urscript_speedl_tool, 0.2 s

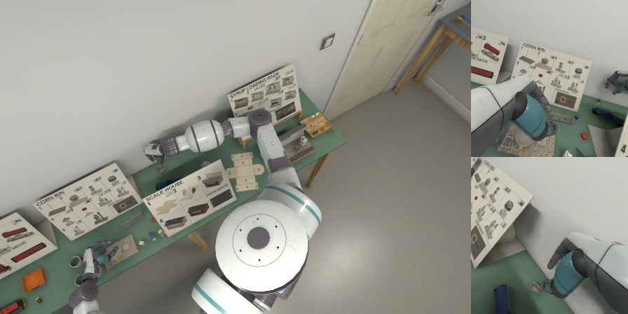R -487 1381 641, -12 99 -8, -86 -6 50, 14, tips 22 34 153, 23 82 155, 8 54 93. L -639 1356 189, 42 71 57, 81 -1 -59, 13, tips 21 -34 153, 23 -81 154, 9 -54 93. Base. Camera 2392, -3 90 43, 100 4 0

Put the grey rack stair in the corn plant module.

speedl(in_tool([-0.003, 0.013, 0.119, 0.00, 0.00, 0.00]), a=5) # right
rq_move(226) # right
set_thumb([0.000, 0.000, 0.000]) # right
set_index([0.000, 0.000, 0.000]) # right
set_middle([0.000, 0.000, 0.000]) # right
speedl(in_tool([0.000, 0.000, 0.000, 0.00, 0.00, 0.00]), a=5) # left
rq_move(227) # left
set_thumb([0.000, 0.000, 0.000]) # left
set_index([0.000, 0.000, 0.000]) # left
set_middle([0.000, 0.000, 0.000]) # left
set_base([0.000, 0.000, 0.00])
